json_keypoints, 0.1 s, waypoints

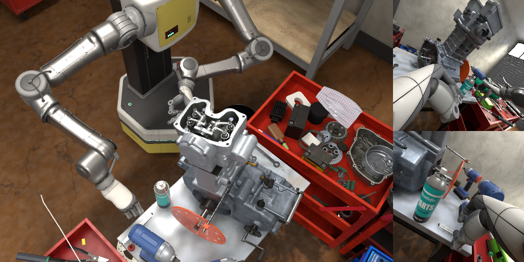R 541 -639 80, 20 6 -98, 98 -1 20, 11, tips 16 31 122, 18 70 124, 7 47 80, -11 43 71. L 417 -338 166, -1 -95 -30, -100 3 -7, 0, tips 23 -48 87, 19 -52 135, 6 -47 81, -11 -43 72. Camera 998 -829 1361, -35 38 -86, 73 69 1
{"right": {"points": [516.5, -646.1, 196.8, 525.5, -638.5, 76.4, 555.8, -638.7, 82.7], "thumb": [16.5, 31.1, 121.9], "index": [18.0, 69.9, 124.0], "middle": [7.0, 46.6, 80.2], "ring": [-10.7, 43.3, 71.4]}, "left": {"points": [418.1, -223.6, 201.8, 406.9, -337.8, 165.3, 426.9, -338.4, 166.7], "thumb": [22.6, -48.0, 86.6], "index": [18.5, -51.8, 134.5], "middle": [6.2, -47.1, 80.8], "ring": [-10.8, -43.4, 71.8]}}

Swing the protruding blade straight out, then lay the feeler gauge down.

{"right": {"points": [448.1, -686.2, 214.9, 482.8, -677.0, 99.4, 511.0, -677.2, 111.9], "thumb": [16.9, 30.7, 121.9], "index": [18.0, 69.7, 123.9], "middle": [6.9, 46.8, 80.4], "ring": [-10.7, 43.3, 70.9]}, "left": {"points": [418.5, -223.9, 201.7, 407.5, -338.1, 165.1, 427.4, -338.7, 166.4], "thumb": [22.2, -48.2, 86.5], "index": [18.7, -51.6, 134.9], "middle": [6.2, -47.1, 80.7], "ring": [-10.7, -43.3, 72.4]}}
